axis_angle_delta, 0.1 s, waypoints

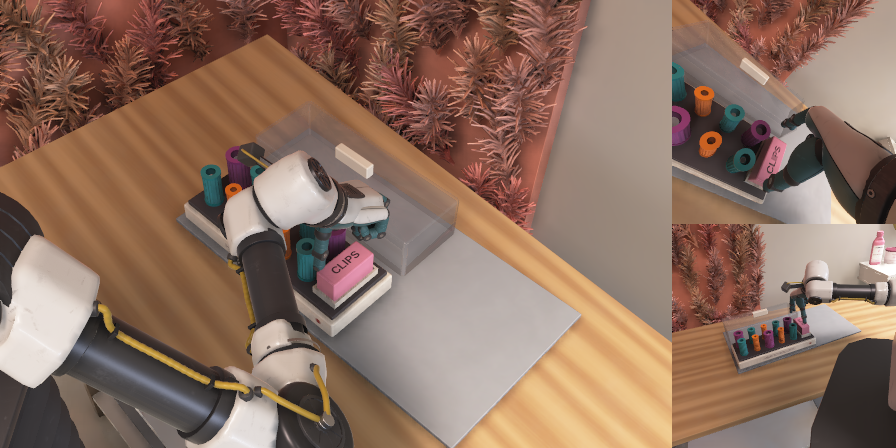R 385 -469 948, 0 0 -100, 75 -66 0, 89, tips 15 -6 124, 23 96 127, 7 100 125, -10 41 65, -22 40 58. Base. Camera -393 -491 1875, 66 3 -75, 5 -100 1

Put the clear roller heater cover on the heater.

position: 0.8 -0.2 0.0; rotation: -0.06 -1.00 0.03 0.6; gripper: 7.7; thumb: 0.0 1.2 0.0; index: 0.0 -0.4 -0.2; middle: 0.0 -1.2 0.0; ring: 0.0 0.0 0.0; little: 0.0 0.0 0.1
base: 0.0 0.0 0.0
